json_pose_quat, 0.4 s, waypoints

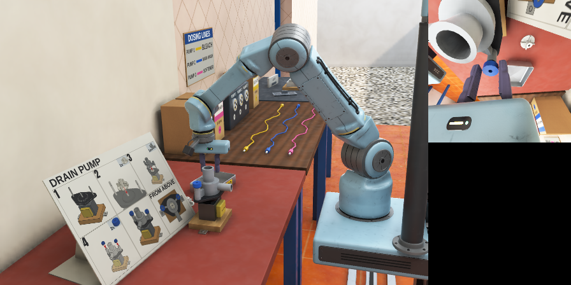R 529 94 154, 0 0 -100, 100 8 0, 33. Base. Camera 51 1283 643, 33 -89 -30, -94 -33 -5
{"arm": {"position": [0.529, 0.094, 0.154], "rotation": [0.001, -0.677, -0.736, -0.001], "gripper": 0.033}, "base": [0.000, 0.000, 0.000]}

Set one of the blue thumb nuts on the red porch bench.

{"arm": {"position": [0.523, 0.081, 0.154], "rotation": [0.001, -0.936, -0.352, -0.005]}, "base": [0.000, 0.001, 0.000]}
